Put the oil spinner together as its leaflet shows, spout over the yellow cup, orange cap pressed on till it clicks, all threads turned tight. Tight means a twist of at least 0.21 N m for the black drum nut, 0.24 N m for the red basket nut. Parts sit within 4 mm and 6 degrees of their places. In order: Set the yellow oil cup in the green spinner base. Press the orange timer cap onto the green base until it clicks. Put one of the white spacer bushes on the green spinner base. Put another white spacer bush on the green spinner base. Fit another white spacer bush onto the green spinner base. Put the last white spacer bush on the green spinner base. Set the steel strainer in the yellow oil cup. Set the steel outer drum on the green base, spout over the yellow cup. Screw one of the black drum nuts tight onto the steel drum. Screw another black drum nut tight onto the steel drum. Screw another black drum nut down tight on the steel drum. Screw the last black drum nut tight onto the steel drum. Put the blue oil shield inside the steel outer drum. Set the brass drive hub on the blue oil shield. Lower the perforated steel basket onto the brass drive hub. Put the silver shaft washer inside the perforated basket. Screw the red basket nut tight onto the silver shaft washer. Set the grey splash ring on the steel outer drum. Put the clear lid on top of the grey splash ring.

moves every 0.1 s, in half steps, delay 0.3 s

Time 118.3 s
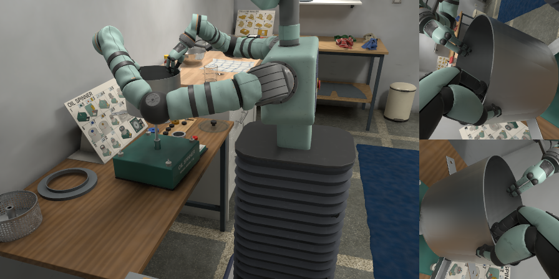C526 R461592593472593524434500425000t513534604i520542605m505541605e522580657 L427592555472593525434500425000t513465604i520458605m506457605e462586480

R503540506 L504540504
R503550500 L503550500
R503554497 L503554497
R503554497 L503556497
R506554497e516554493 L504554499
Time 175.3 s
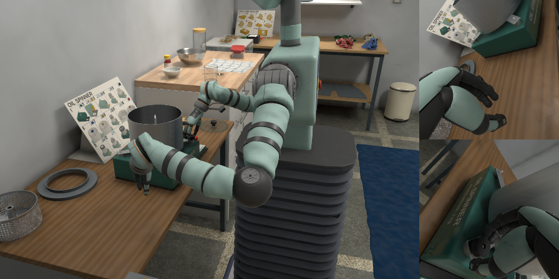C526 R477658590483597516439503421033t512516605i520562605m505561605e558641632 L448648475500600500547500412021t512477604i520444605m505445605e521610419

R503498497501490499500
R504498496503480500500
R504498499500472500500
R504496502500466500500m500500499
R504496504500464500500m500498500
R504498504500464500500
R504498502499464499500m500498500e483488511
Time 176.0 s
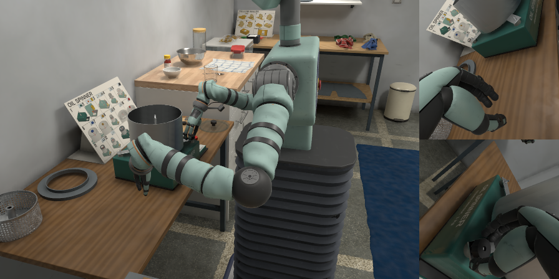C526 R477658590481597514454503412035t512516605i520562605m505565605e556639635 L448648475500600500547500412021t512477604i520444605m505445605e521610419

R501496501499464499500
R501498501500464500500
R503498503500466500500
R503498503500466500500
R503498503500466500500t500503500i500497500m500498500
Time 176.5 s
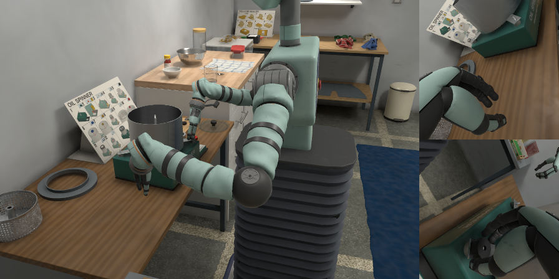C526 R478658590477597507487504401033t512516605i520562605m505563605e551635640 L448648475500600500547500412021t512477604i520444605m505445605e521610419

R503496503500474500500t500505500i500495500m500495500
R501496501500482500500t500505500i500495500
R501496501500490500500t500505500i500494500m500495500
Rt500502500i500494500m500495500
R503498500t500499500i500499500m500495500
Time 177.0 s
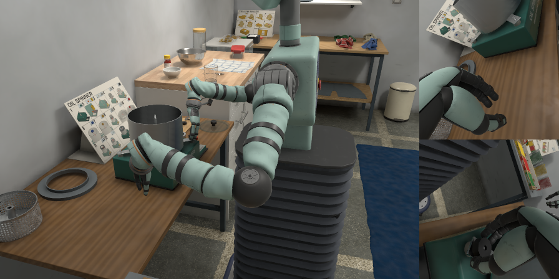C526 R478658590476597500516504401027t513520605i520559605m505559605e546631642 L448648475500600500547500412021t512477604i520444605m505445605e521610419

Rt500505499i500497499m500499500
Rt501515496i499493498m500496498
Rt502523493i499489497m500493497
R503498500500510500500t502518494i499491497m500494497
R503498500500520500500t502517495i498490497m500493497
R503498500499528501500t503518494i498490497e521516491
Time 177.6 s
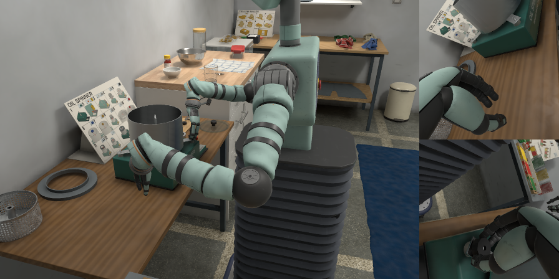C526 R478658590476597499519504402021t512522605i520556606m505555605e545630642 L448648475500600500547500412021t512477604i520444605m505445605e521610419

R503496500499532501500
R501496499500534500500t505520494i498490497m499492497
R501496499500538500500t507522493i498489497m499491497
R501496499500538500500t508524491i498488496m499490496
R501496499501536501500t510524491e520518483
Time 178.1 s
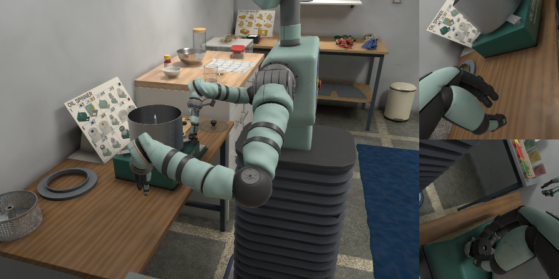C526 R478658590476597503499503400019t510523604i520554605m506555605e549633641 L448648475500600500547500412021t512477604i520444605m505445605e521610419

R501496499501536501500
R500496500500538500500t513524492
R500496500500536500500
R500496500501534501500t516525491m499489496
R503496500501528501500
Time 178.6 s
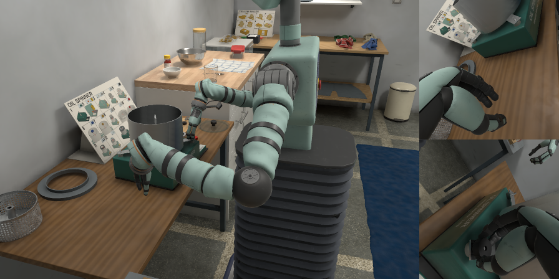C526 R478659590479597511465503406018t505523604i521553605m505555605e554637638 L448648475500600500547500412021t512477604i520444605m505445605e521610419

R503496500501522501500t517525490m500491496
hold
hold
hold
hold
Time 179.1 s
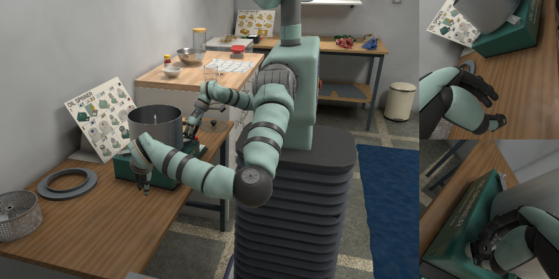C526 R478658590483597517441503419018t510524604i522553605m504555605e557640634 L448648475500600500547500412021t512477604i520444605m505445605e521610419

R501498501500500500500
Rt512524491i496488496m500488495
hold
hold
R501498501500500500500
hold
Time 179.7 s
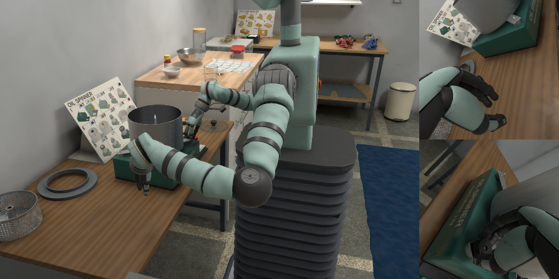C526 R478658590483597517441504420018t512523604i522553605m505556605e557640634 L448648475500600500547500412021t512477604i520444605m505445605e521610419

hold
hold
R501498501500500500500
hold
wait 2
Rt510520493i496489497m500490496
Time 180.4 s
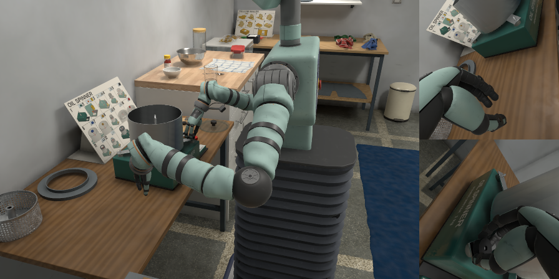C526 R478658590484597516442504419018t512523604i522553605m505556605e557639635 L448648475500600500547500412021t512477604i520444605m505445605e521610419

Rt504508498i498496499m500496499
Rt500499500i500501500m500501500
Rt500499500m500501500
R501498501t501499500i500502500m500502500
Rt501498500i500502500m500502500
Rt501495500i500505500m500505500
Rt501494500i499507500m500505500
Rt501496500i498505500m500502500
Rt500499500
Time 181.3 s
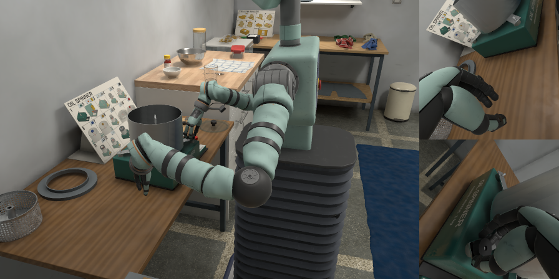C526 R478659590484597516441504419025t512520605i523557605m505559605e557639635 L448648475500600500547500412021t512477604i520444605m505445605e521610419

hold
hold
R501478504500504503500 L501476501500492500500t500505500i500495500m500495500
R501456510500506503500 L501454501501482499500t500508500i500492500m500492500
R506446530500504500500 L499434501502474496500
R513446554499504499500 L490422504503468494500
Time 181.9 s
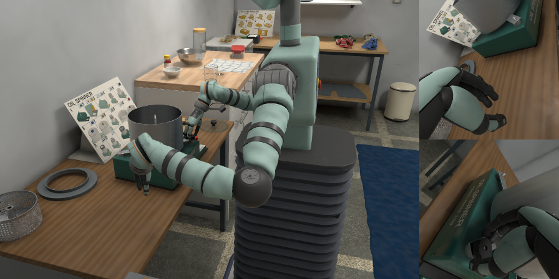C526 R478659590484597516441504419033t512516605i521562605m505562605e557639635 L448648475500600500547500412021t512477604i520444605m505445605e521610419

R518450574496510496500e515470550 L474422508504464496500
R521454585494516494500e526468550 L457426510504462496500
R524460591493518493500e534464550 L443436513504464496500e446462510
R526462591493518493500e540462550 L433446514504464496500e440472519
R534458587492518494500e546460548 L430452514503464497500
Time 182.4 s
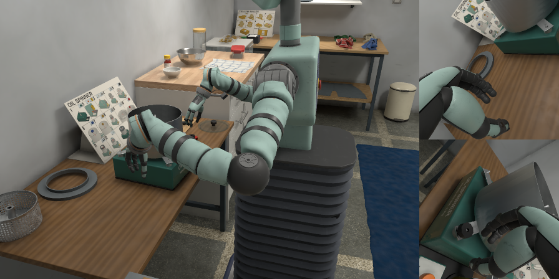C526 R480646601485598516436503423033t512516605i521562605m505562605e557633644 L444631475503600503569500427036t512485604i520436605m505437605e517598415

R541454580492518494500e551458545 L429454516504464499500
R549450572492518494500e554454542 L429458513506464500500
R557446568492520494500e559450538 L426462510506462500500
R560444559493518496500e563450531 L422472508504462499500
R563442554493518496500e565448524 L419486508504464499500
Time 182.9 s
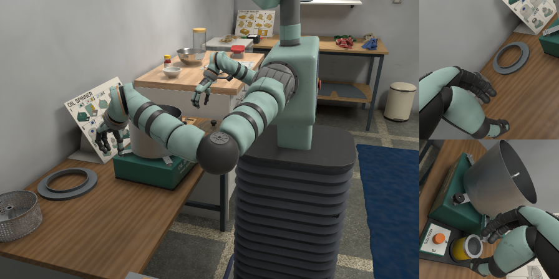C526 R487636622492599511425501434033t512516605i521562605m505562605e569623657 L428618479506600507588498452036t512485604i520436605m505437605e501589420

R567440549492518494500e565448518 L423510507506464500500
R568440548492518494500e566452511 L432534507506464503500
R567442544496512496500e562458504 L452556505504464502500
R566446540497506497500e555464500 L472570502504466502500
R556462532e543476495 L486566500504472502500
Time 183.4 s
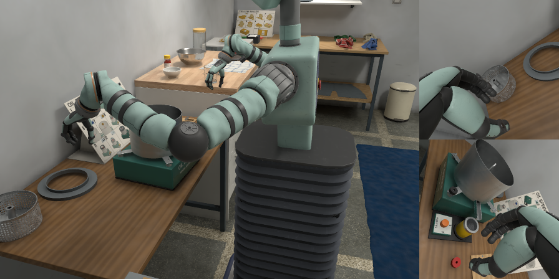C526 R505619641498600503414500449033t512516605i521562605m505562605e588609665 L404612482504599516599497489036t512485604i520436605m505437605e485589433

R539478523e528488495 L497552500503478503500
R521488513 L501528501500488503500
hold
L501500499500500500500
R501498499
